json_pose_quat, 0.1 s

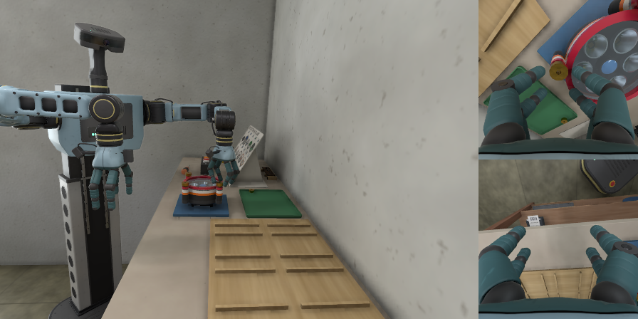R 501 -163 162, 2 1 -100, -66 75 -1, 87, tips 19 -52 131, 19 52 131, -19 52 131, -19 -52 131. L 509 232 125, 0 0 -100, -100 -9 0, 35, tips 19 26 131, 19 -25 131, -19 -25 131, -19 25 131. Base. Camera 1146 -446 422, -62 75 -23, 76 65 5
{"right": {"position": [0.501, -0.163, 0.162], "rotation": [0.008, -0.353, 0.936, 0.000], "gripper": 0.087, "thumb": [0.019, -0.052, 0.131], "index": [0.019, 0.052, 0.131], "middle": [-0.019, 0.052, 0.131], "ring": [-0.019, -0.052, 0.131]}, "left": {"position": [0.509, 0.232, 0.125], "rotation": [0.001, -0.737, 0.675, -0.001], "gripper": 0.035, "thumb": [0.019, 0.026, 0.131], "index": [0.019, -0.025, 0.131], "middle": [-0.019, -0.025, 0.131], "ring": [-0.019, 0.025, 0.131]}, "base": [0.000, 0.000, 0.000]}

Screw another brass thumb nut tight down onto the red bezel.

{"right": {"gripper": 0.088, "ring": [-0.019, -0.052, 0.132]}, "left": {"position": [0.498, 0.226, 0.126], "rotation": [0.001, -0.919, 0.394, 0.000], "ring": [-0.019, 0.024, 0.131]}}
